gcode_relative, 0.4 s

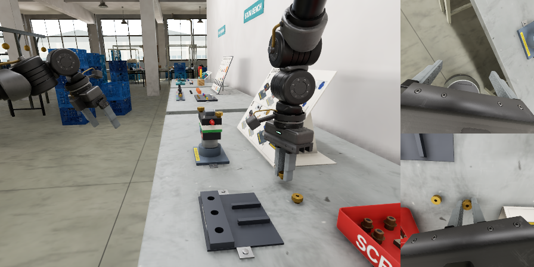R 534 -383 33, 0 0 -100, 57 82 0, 20. L 427 157 111, 40 -11 -91, -3 -99 11, 110. Base. Camera -7 -512 298, 79 54 -29, 56 -83 -2

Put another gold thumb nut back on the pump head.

T1 G91 G1 X4.8 Y65.0 Z59.8 A-0.1 B0.0 C50.0 S0.5
